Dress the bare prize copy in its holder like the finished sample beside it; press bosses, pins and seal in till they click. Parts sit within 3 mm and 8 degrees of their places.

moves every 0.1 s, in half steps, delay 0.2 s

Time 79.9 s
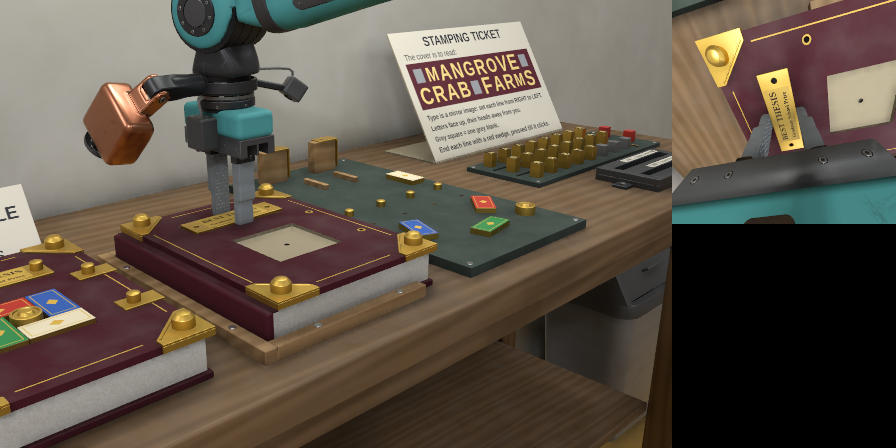C519 R470569459500600500568501427036

hold
hold
R501498499500500500510
R501498499500500500508
hold
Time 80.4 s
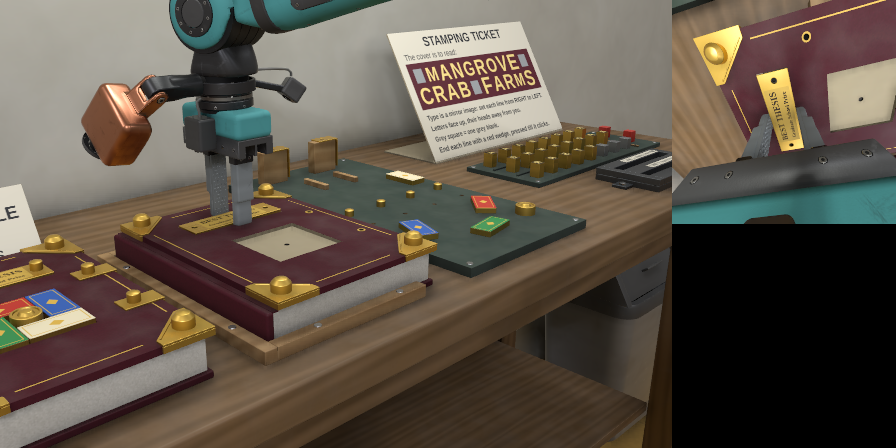C519 R470569459500600500568500427042

hold
R501492499
R501482499
R512472508500500500500
R532466524
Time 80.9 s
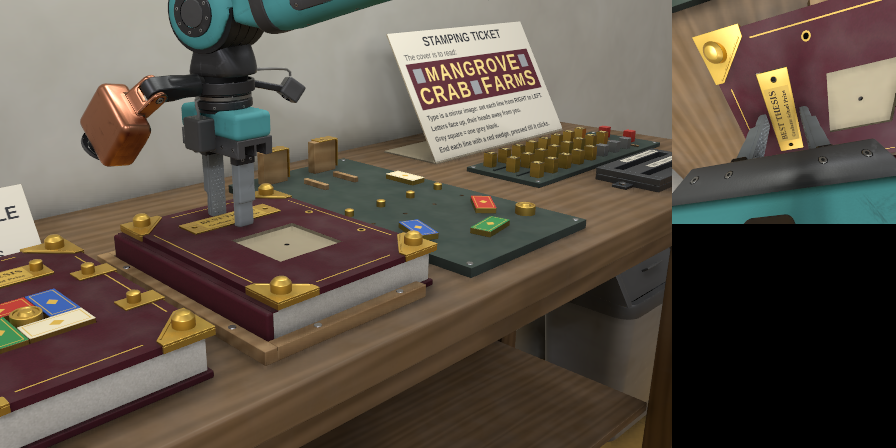C519 R470569458500600500569500427044

R558474546
R584486566500498500500
R601502582
R613512590500498500500
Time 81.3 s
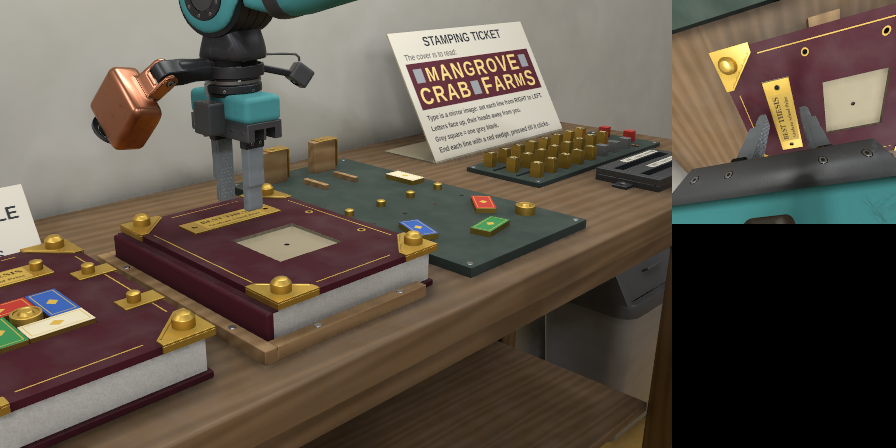C519 R476564463500600500569500427044

R612518591500498500500
R604524583
R585526567501498499500
R563524550501498499500
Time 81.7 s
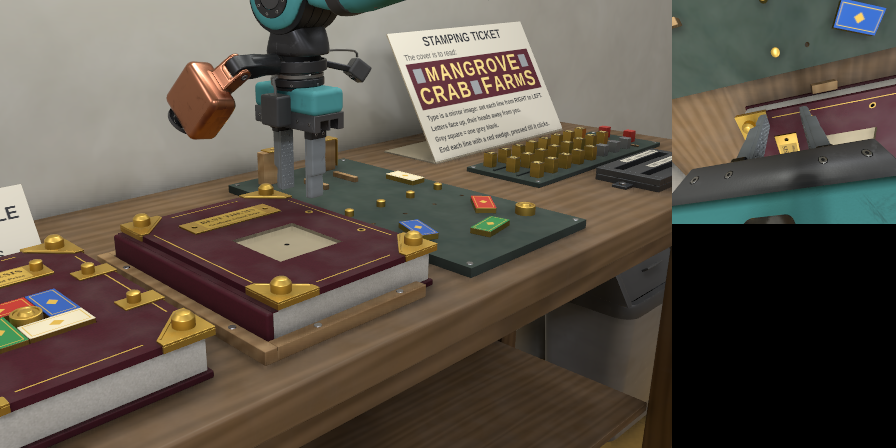C519 R494567478500600500570500428044

R540520530
R521510515
hold
R503498500
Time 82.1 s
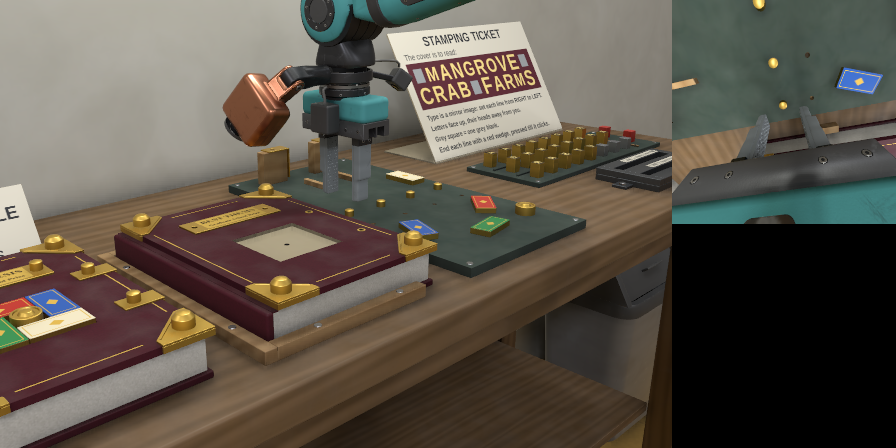C519 R505571487500600500570500429044

hold
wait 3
R500498497
hold
hold
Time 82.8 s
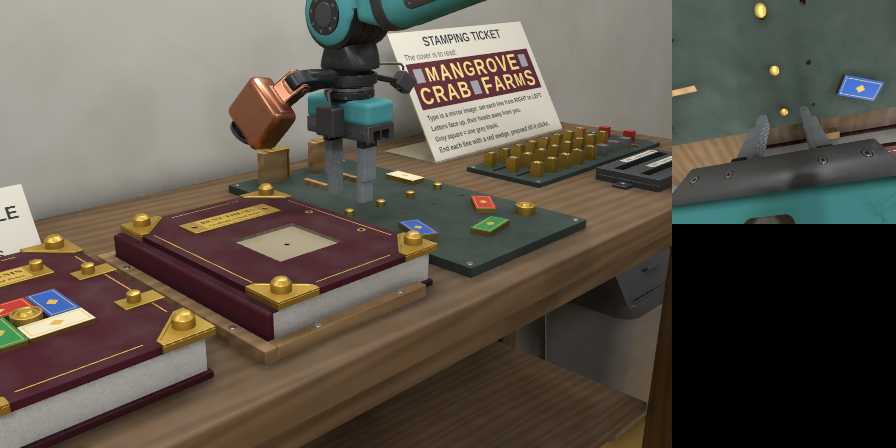C519 R505571487500600500570500429044

hold
R501512499500500500480
R501524499
R501530499
R501524499
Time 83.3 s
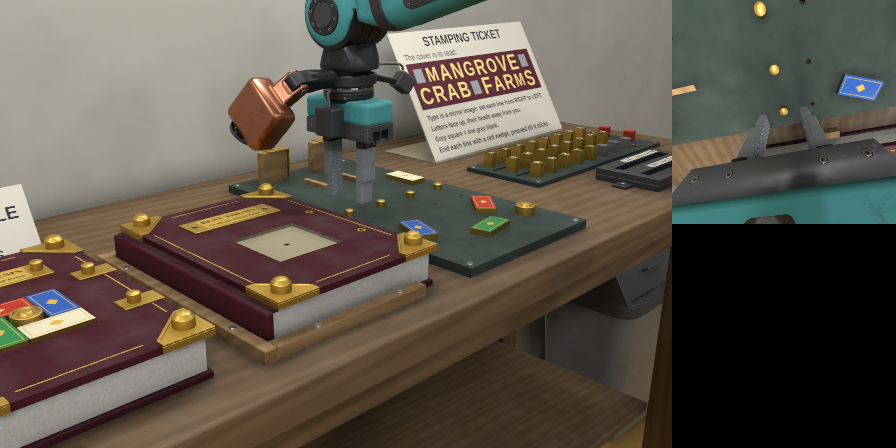C519 R505573487500600500570500429027

R501514499
hold
hold
hold
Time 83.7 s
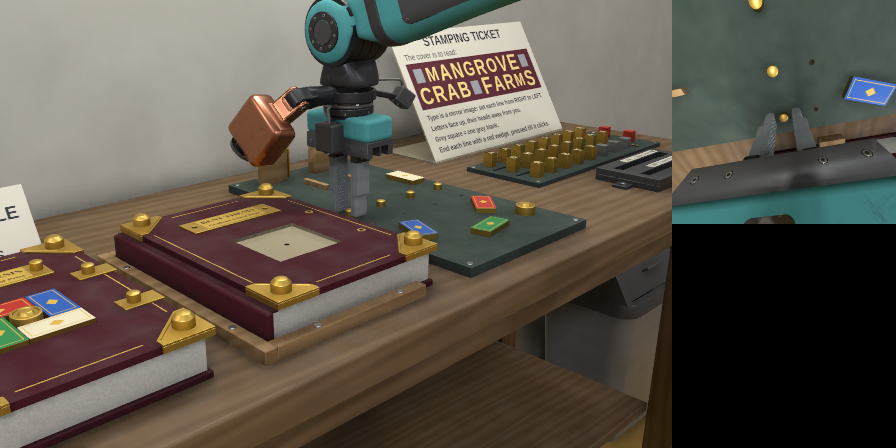C519 R505577487500600500570500429024

R501496499500500500476
hold
hold
hold
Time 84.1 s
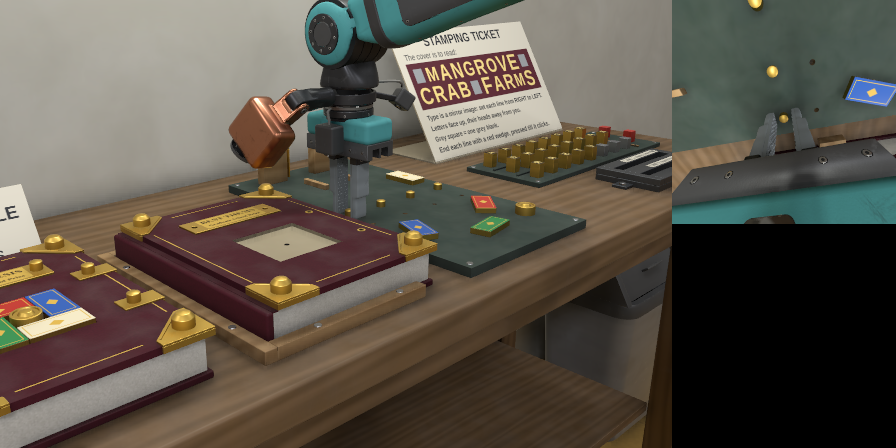C519 R505577487501600500570500429011

R501496499
R501486499
R500474497
R487456487
R472446475
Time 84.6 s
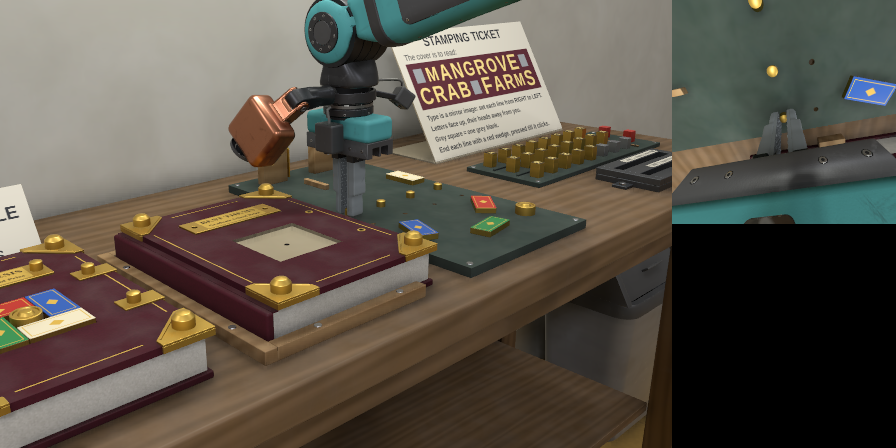C519 R505575487501600500570500429010

R445444451
R419448431
R399456414
R390462407
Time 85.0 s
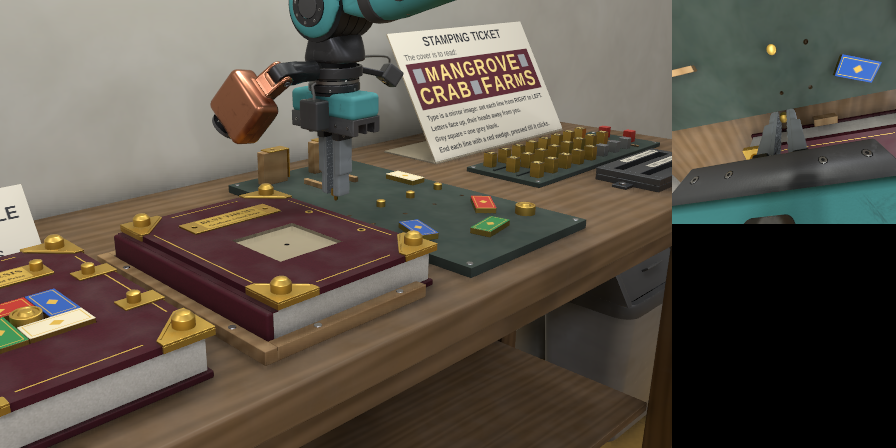C519 R497567480501600500570500429010

R387472401
R387478401
R393486406
R404492418
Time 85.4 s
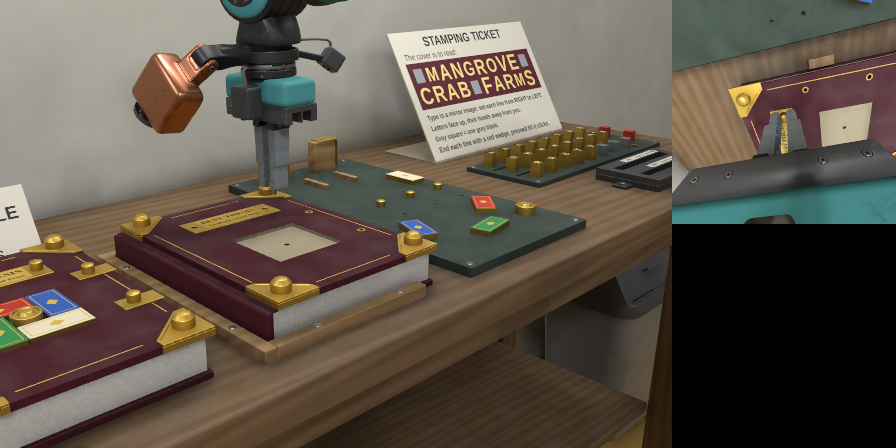C519 R477561464501600500570500429010

R427500435
R449504455
R473504476
hold
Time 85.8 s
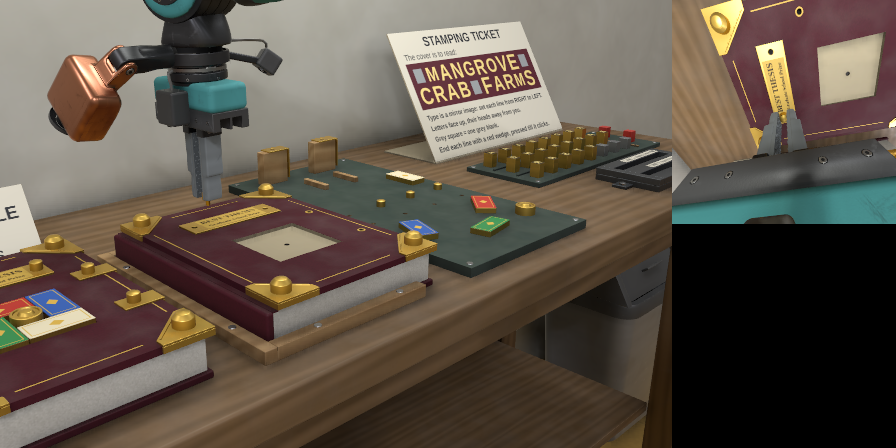C519 R463561451501600500570500429010

hold
hold
hold
hold
hold
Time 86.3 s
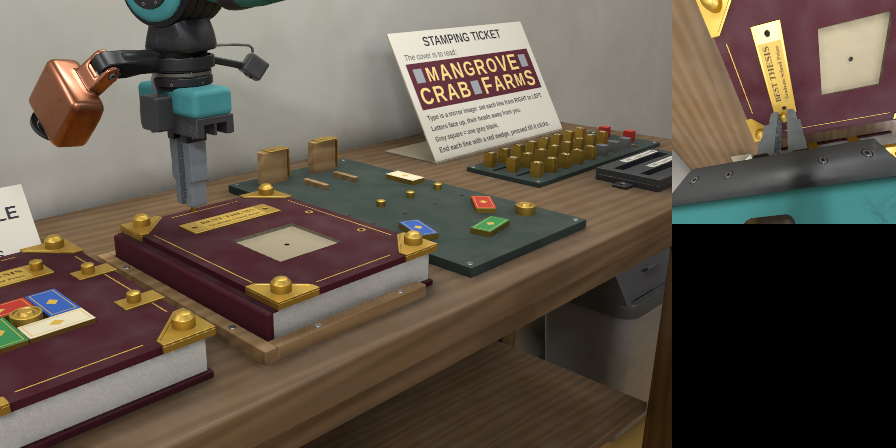C519 R461562450501600500570500429010

R504496501
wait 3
R503510500
R504522499
R503528500
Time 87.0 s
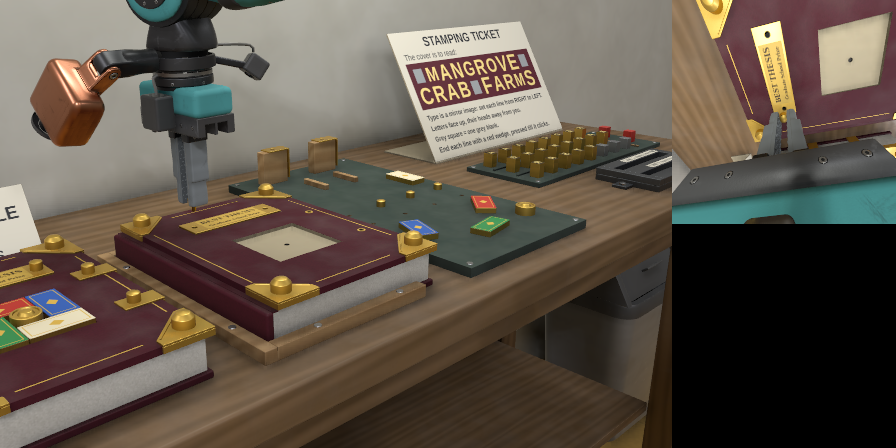C519 R461562450501600500570500429010

R501524499501498501500
R503520500501488501500
R503518500499476501500
R503518500499464501500
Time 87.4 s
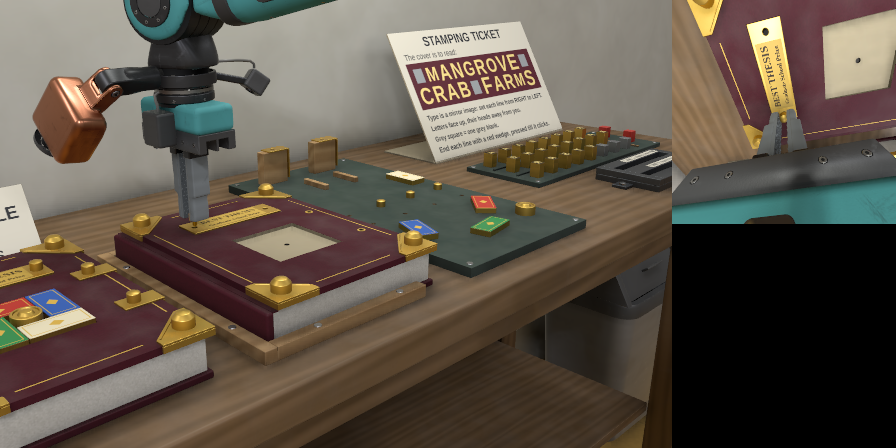C519 R461567450500600501572500430010

R503522500499458499500
R503520500502458499500
R504512499499460498500
R504506500499468498500
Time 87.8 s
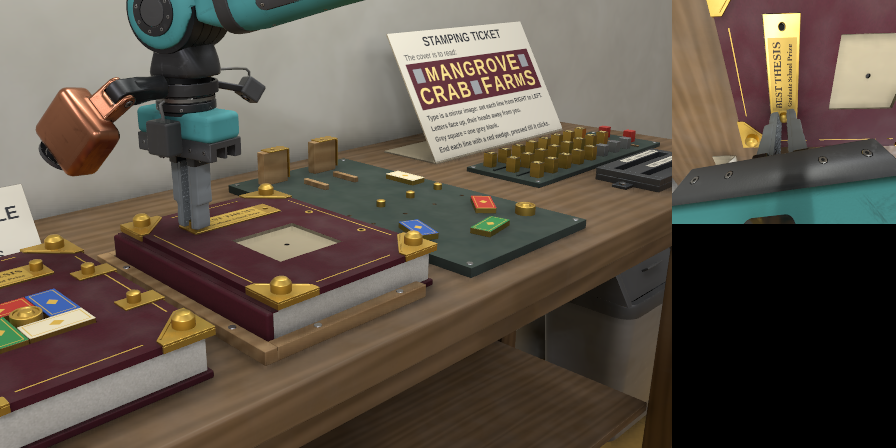C519 R461568450499600501585501448010

R504498500499478498500
R504496500500488500500
hold
R504496500500498500500
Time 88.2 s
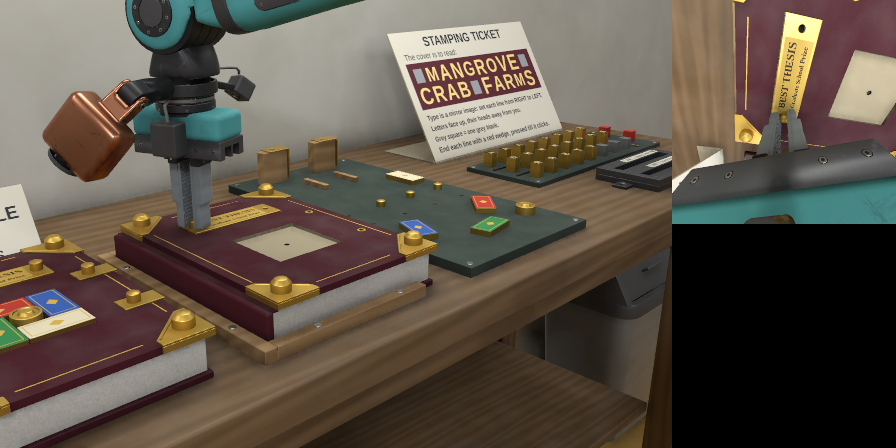C519 R461568450500600500592500461011

hold
hold
R504496500500500500510
R504496500500500500508
hold
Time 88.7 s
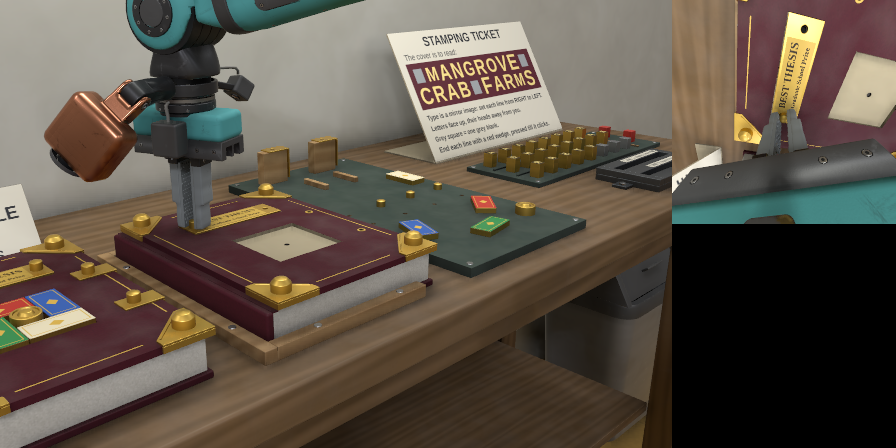C519 R461568450500600500593500462012

R502496499
R502486499
R502468499
R503460501
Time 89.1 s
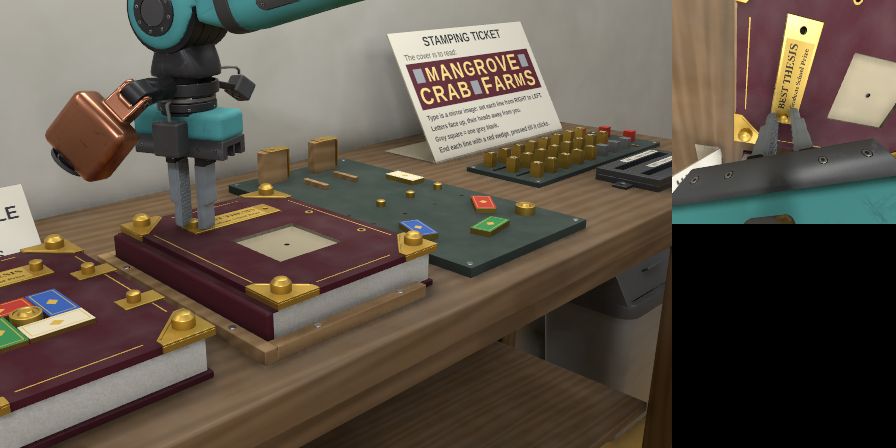C519 R461568450500600500593500462019

hold
hold
R502496499
hold
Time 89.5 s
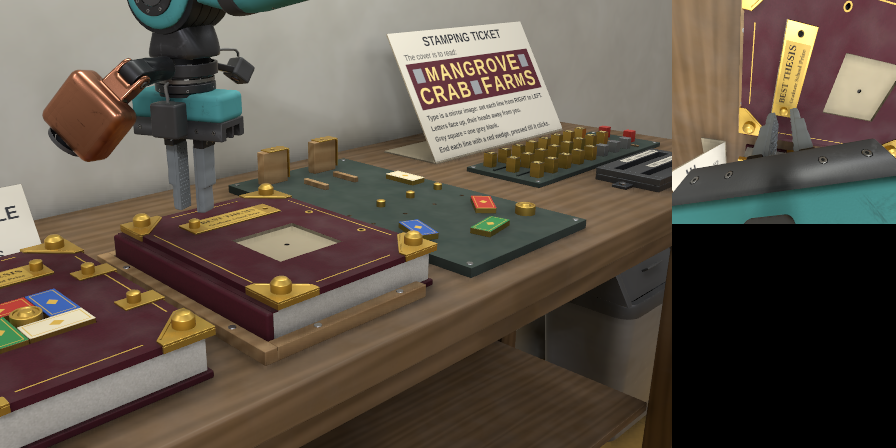C519 R461563450500600500593500462019

hold
hold
R503498501500500500481
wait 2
R502496499
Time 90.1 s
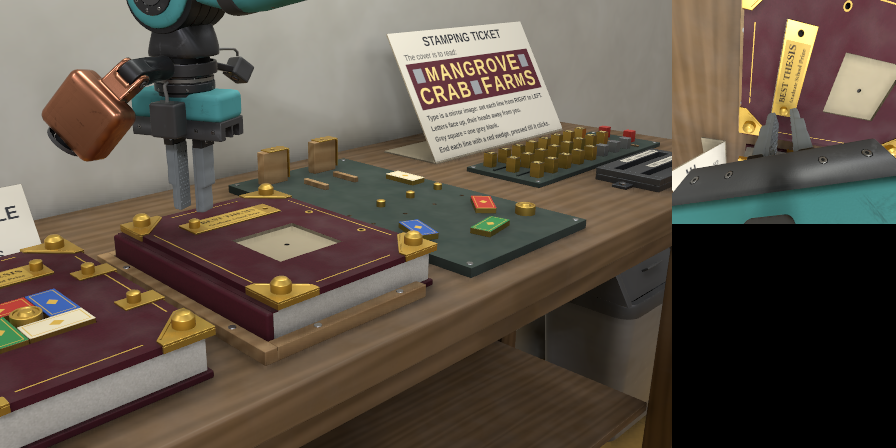C519 R461563450500600500593500462000

R502498499
R502506499
R504520498
R504532500
R504536500
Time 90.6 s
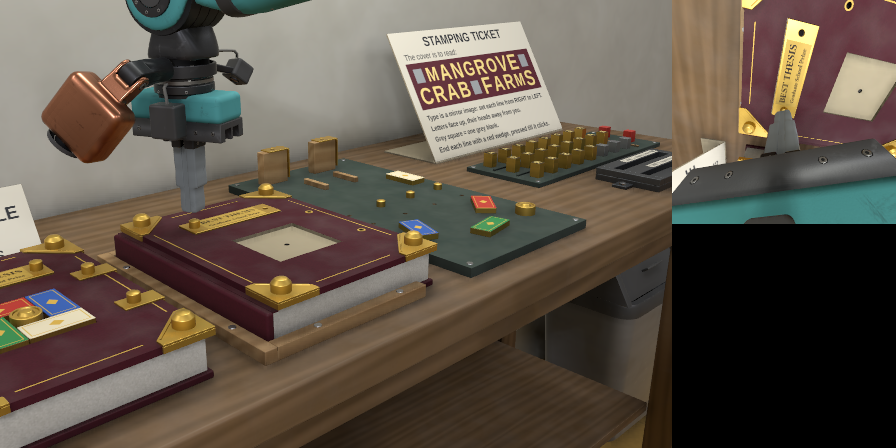C519 R461565450500600500593500462000

R503526501
R503524501
R503514501
R503502501
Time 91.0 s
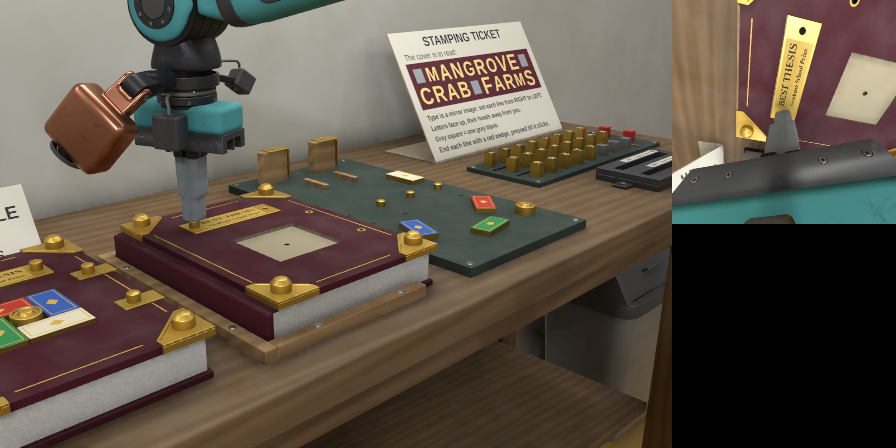C519 R461566450499600500593501462000

R503500501
hold
hold
R503488501500500500524
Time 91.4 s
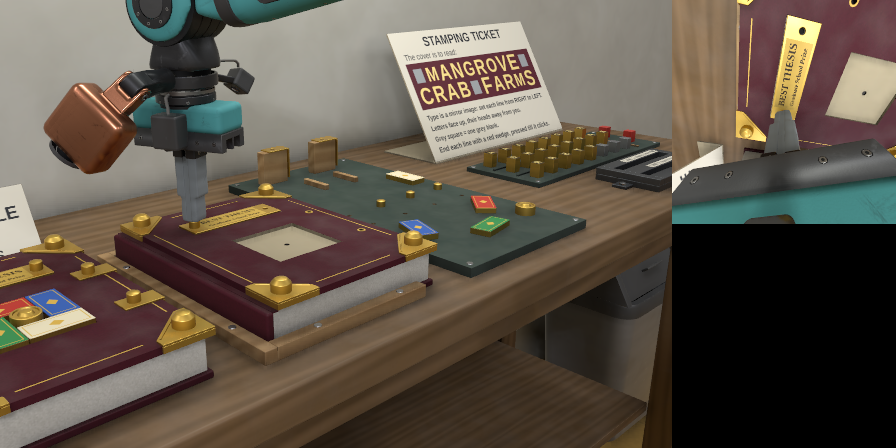C519 R461566450500600500593500462000

R505478502
R522470517500502500500
R544470534
R572480559500504500500
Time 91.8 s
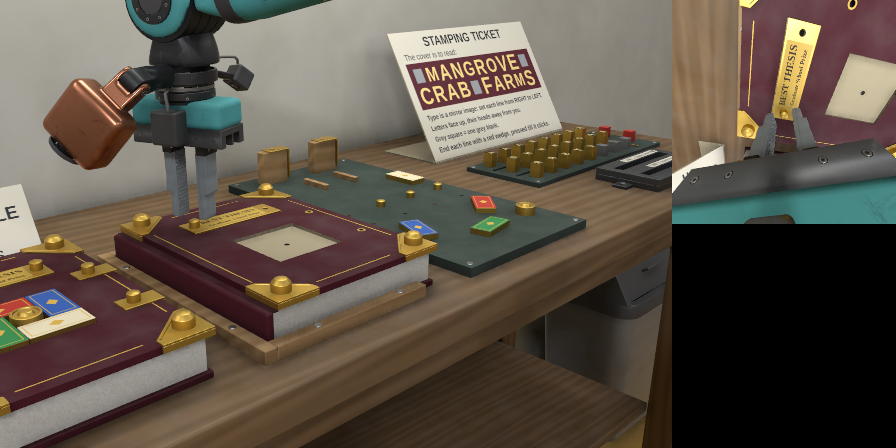C519 R462564451500600500593500462024

R591492577500506500500
R606502592500508500500
R614508596500508500500
R617514598502508499500
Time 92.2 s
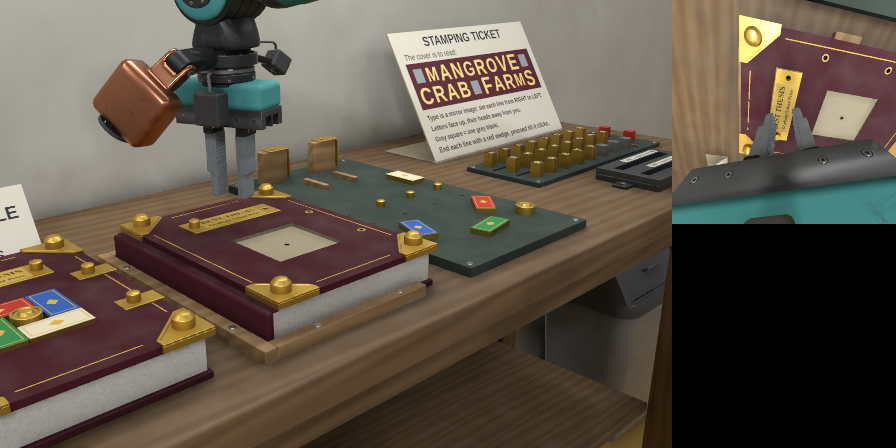C519 R476562463500600500591500459024

R619516599502508499500
R619518600502508499500
R616520599500508500500
R606522590502508499500
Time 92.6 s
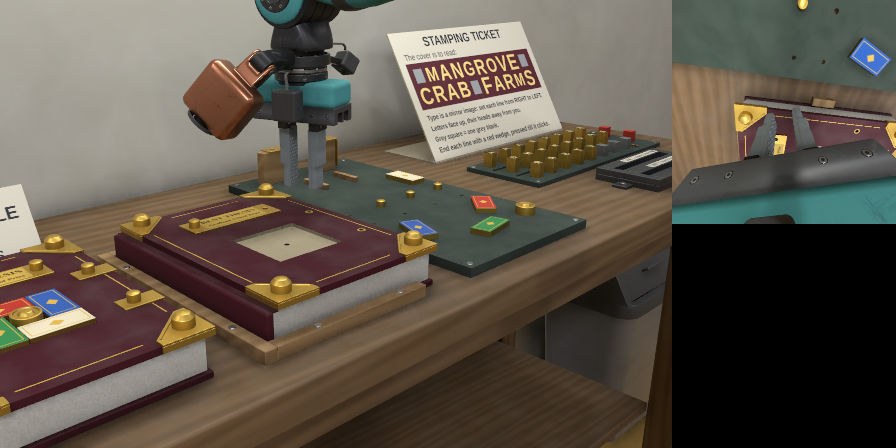C519 R496565480500600500589500455024

R594522579502508499500
R574522560502506499500
R554522543
R529514523502504499500
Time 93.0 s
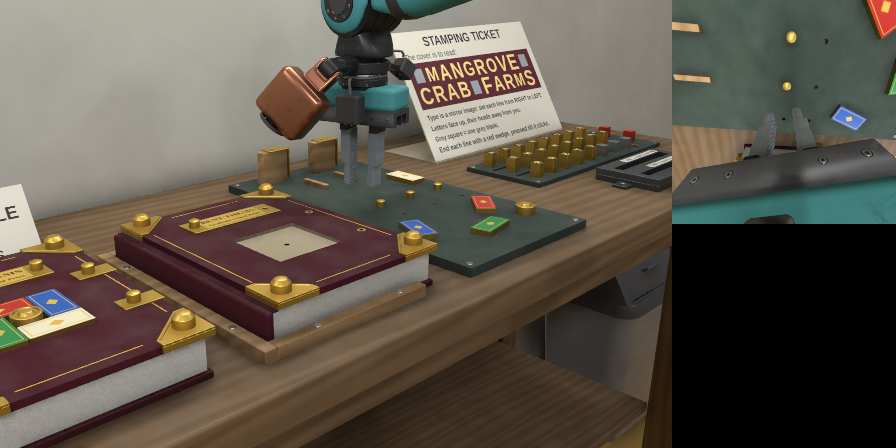C519 R512569494500600500587500451024

R513506511502502499500
hold
hold
hold
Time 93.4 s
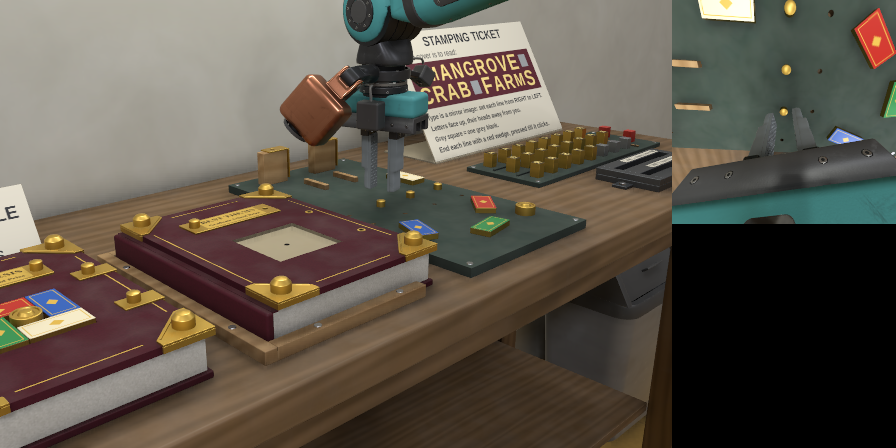C519 R516571498500600500586500450024

hold
hold
R498498497
hold
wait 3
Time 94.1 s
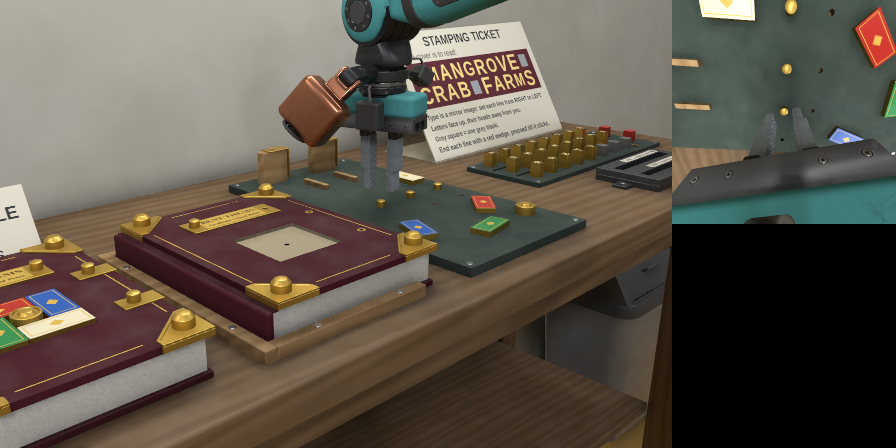C519 R516572497500600500586500450024

R501512497
R501524497
R502530499
R502524499
R502512499
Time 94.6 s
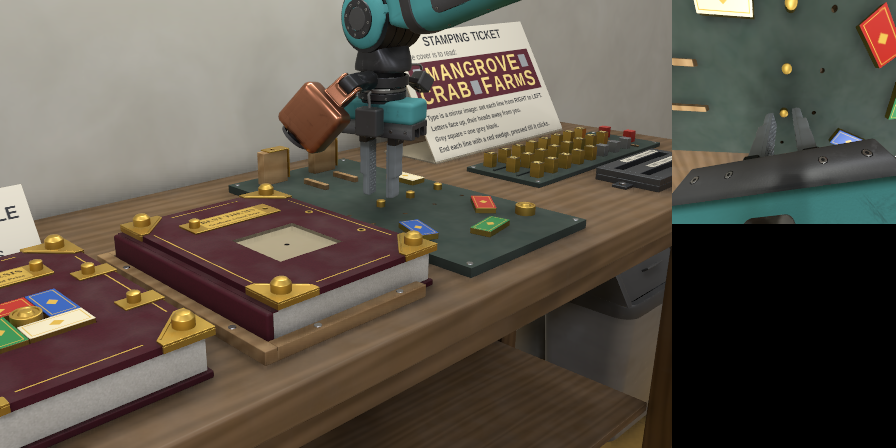C519 R516575497500600500586500450024

hold
hold
hold
R502498499500500500476
hold
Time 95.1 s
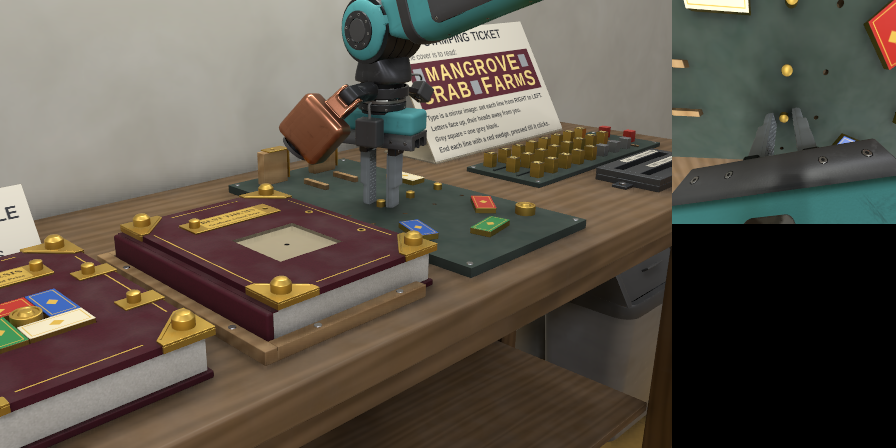C519 R516577497500600500586500450024

hold
hold
R501492497
R501480497
R491466492
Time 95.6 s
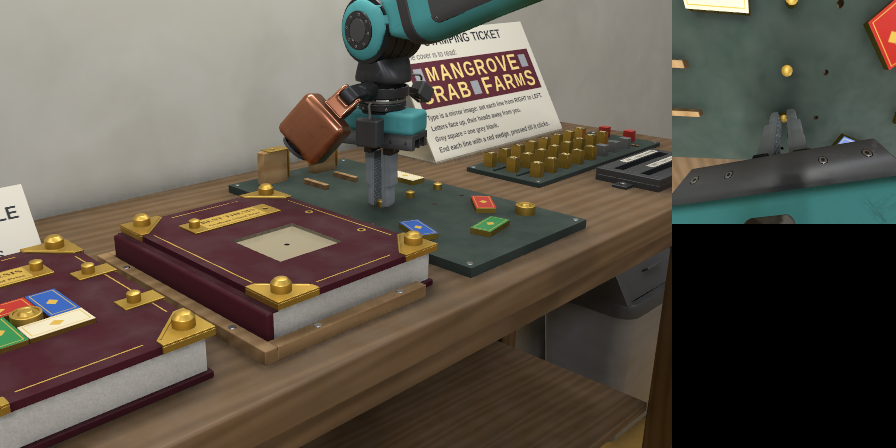C519 R516577497500600500586500450010

R474454478
R447450457
R423448434
R401452416
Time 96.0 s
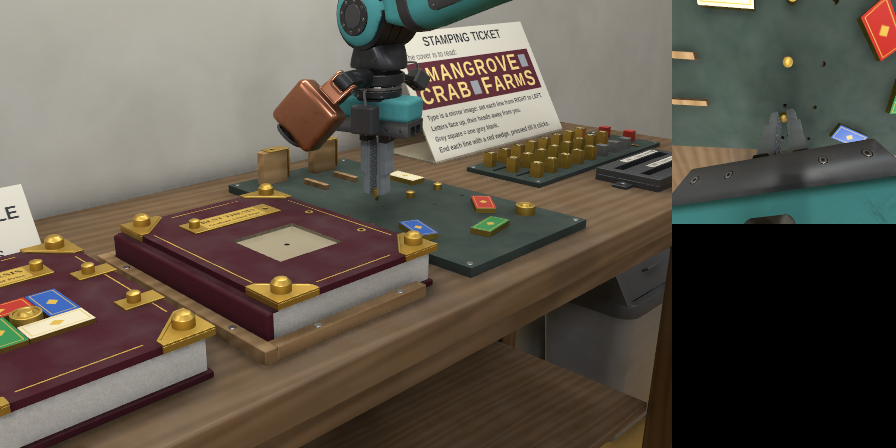C519 R512570494500600500586500450010

R387456404
R387464403
R395470408
R411480424
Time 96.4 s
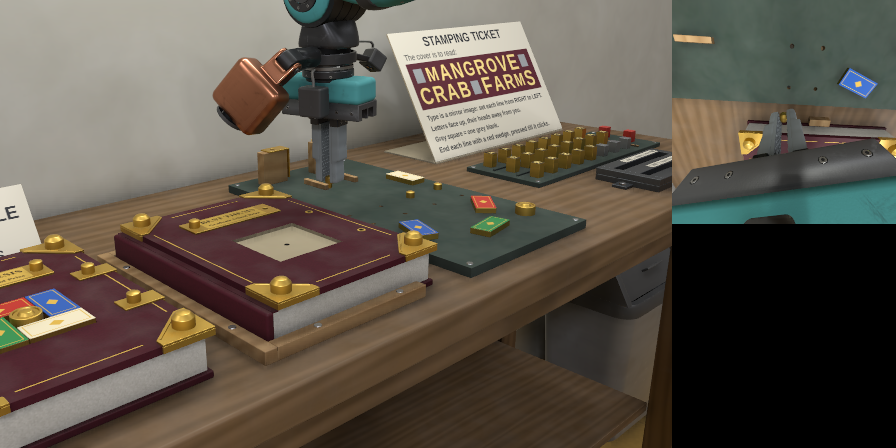C519 R494563479501600501586500450010

R432492442
R456500463
R480502481
hold
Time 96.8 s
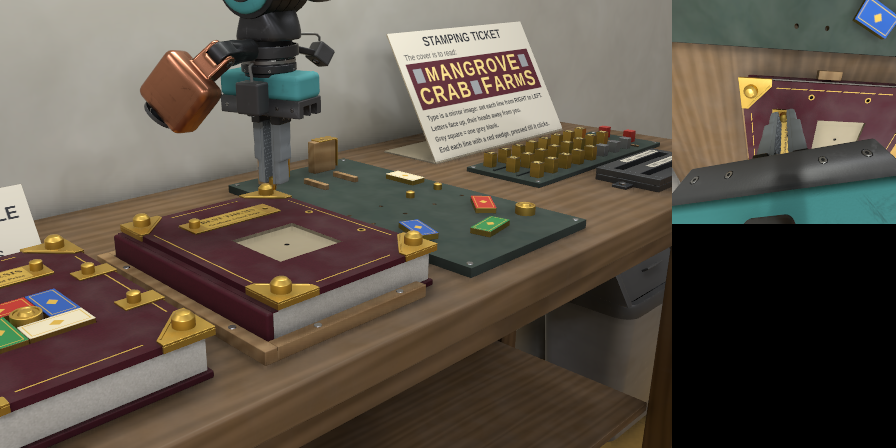C519 R480561468501600501586500450010

R502498499
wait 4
R503496501
R504496502
hold
hold
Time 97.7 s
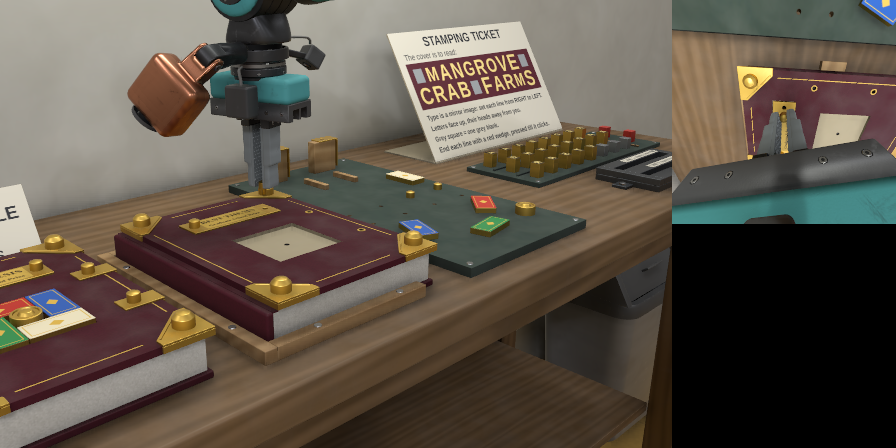C519 R479561467500600500586500450010

hold
R502510499
R502522499
R502528499
R502524499500502500500
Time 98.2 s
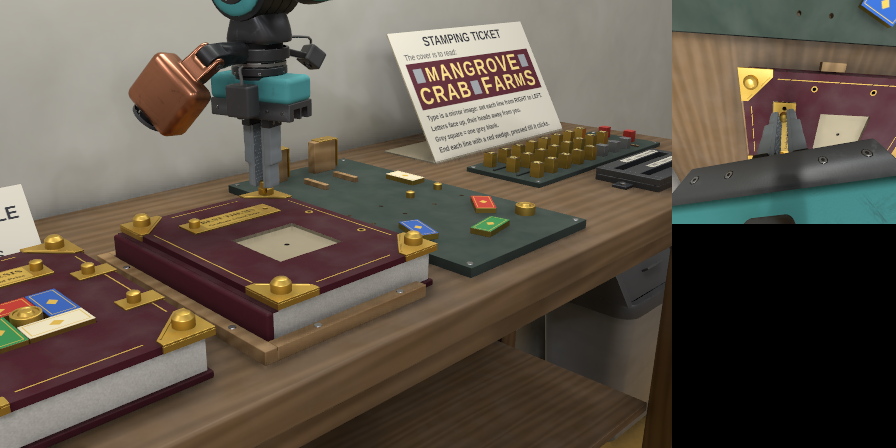C519 R479562467500600500586500450010

R502520499500512500500
R503518501500524500500
R503518501500534500500
R503522501500542500500
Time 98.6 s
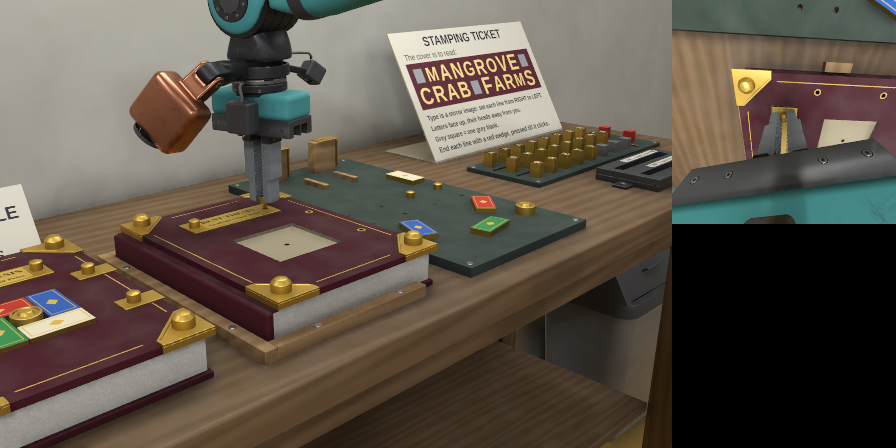C519 R479566467500600500585500447010

R503522500500544500500
R503518500500542500500
R503504500500532500500
R503496500500522500500
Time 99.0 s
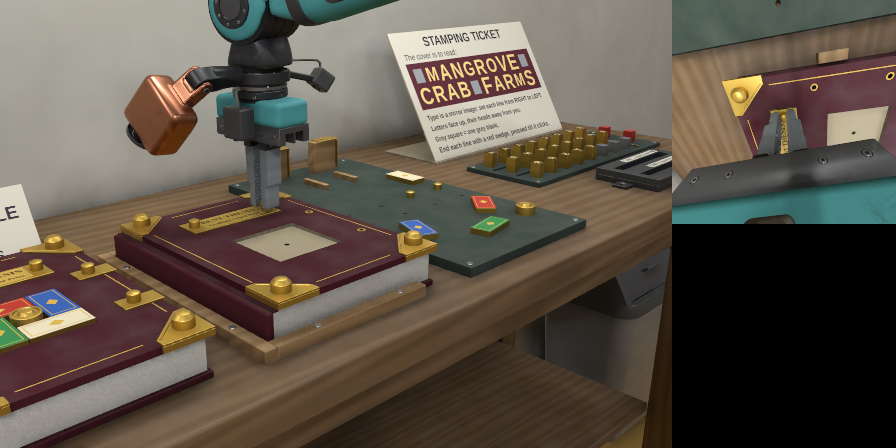C519 R479568467500600500569500428010

hold
R503494500
hold
hold
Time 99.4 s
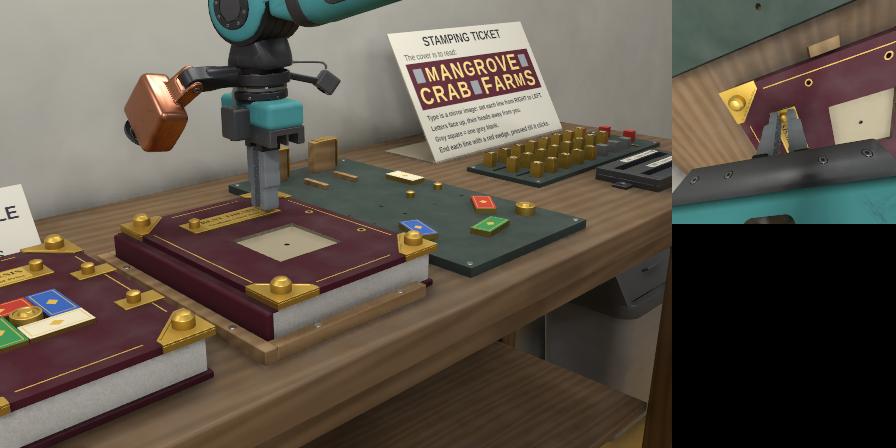C519 R479568467500600500560500420011

R503494500500500500510
R503494500500500500508
hold
hold
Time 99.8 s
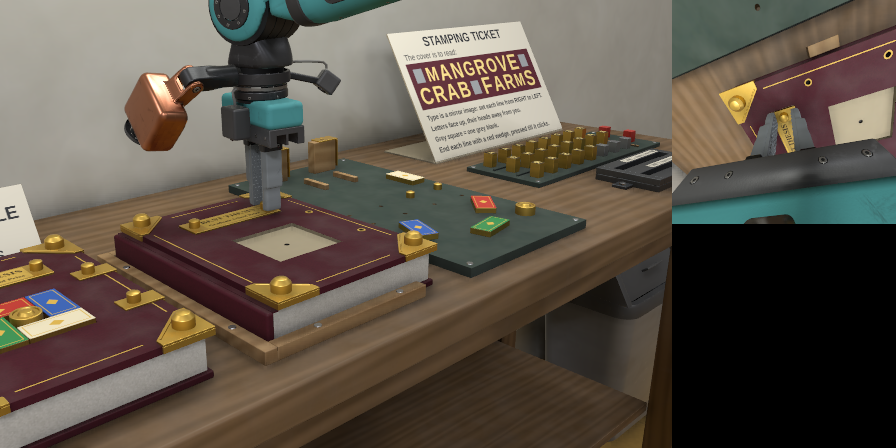C519 R479568467500600500560500420019

R503488500
R503472500
R503464500
hold
hold
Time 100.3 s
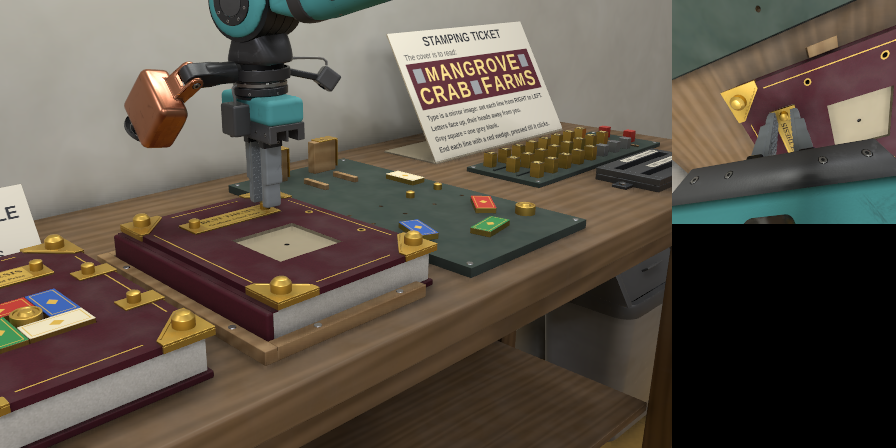C519 R479565467500600500560500420019

hold
R503496500
hold
hold
R503498500500500500481
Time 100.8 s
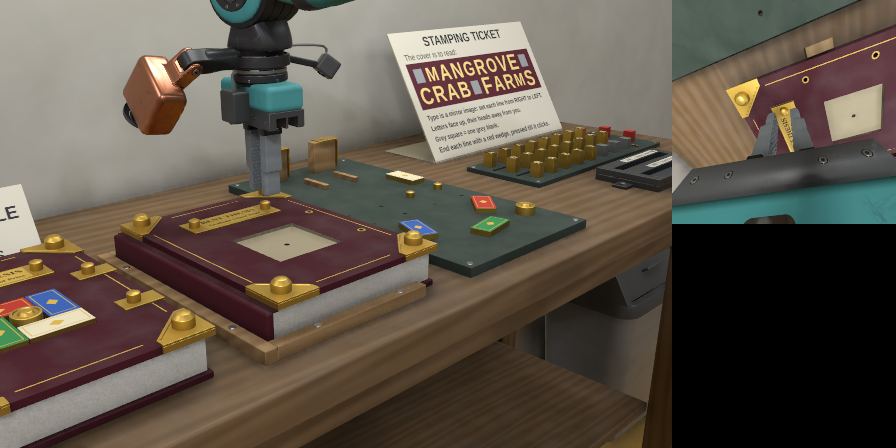C519 R479563467500600500560500420019

hold
hold
hold
R500498500
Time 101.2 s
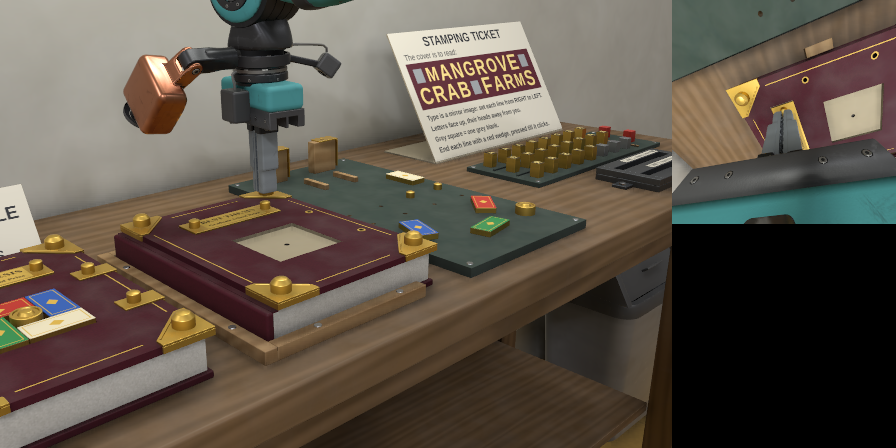C519 R480563467500600500560500420000

R500508500
R501518498
R503532500
R503534500
R503526500
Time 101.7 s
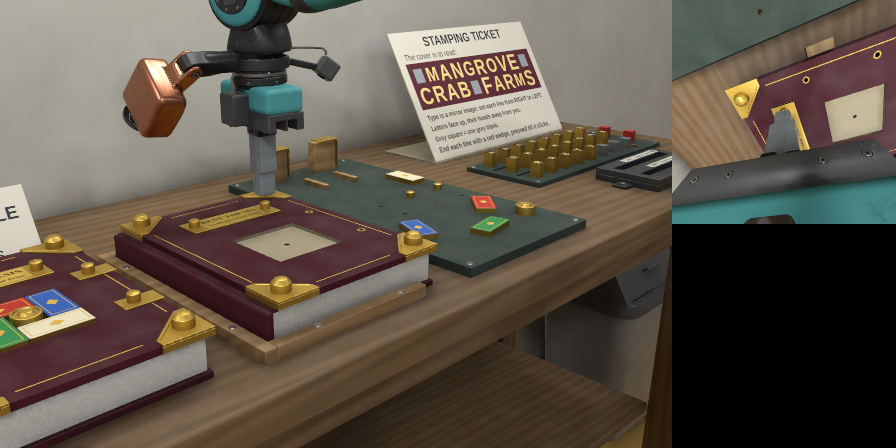C519 R479565467500600500560500420000

R502524501
R502512501
R503502500
R503500500
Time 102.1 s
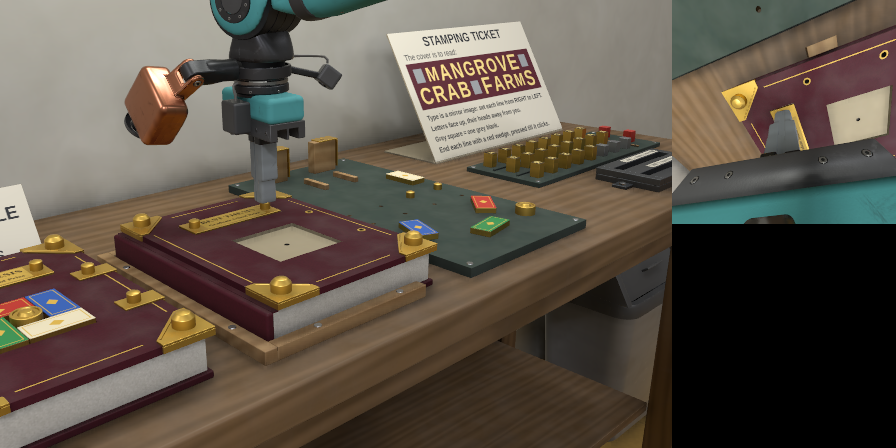C519 R479566467499600501560501420000

hold
hold
R503488500500500500534
R502476504
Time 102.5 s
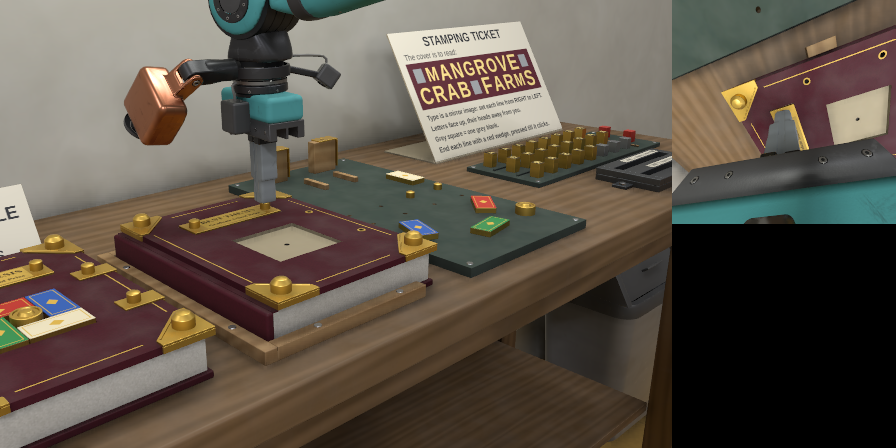C519 R479566467500600500560500420000

R502464527
R501460556502498501500
R500466593500496500500
R500474623500494500500
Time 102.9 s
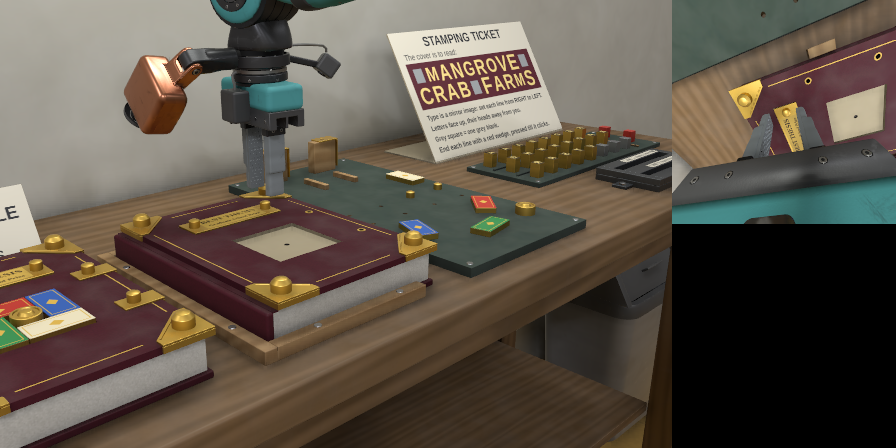C519 R479562471500600500560500420034

R501480647500492500500
R501486655500492500500
R500490661500492500500
R499494659502492501500
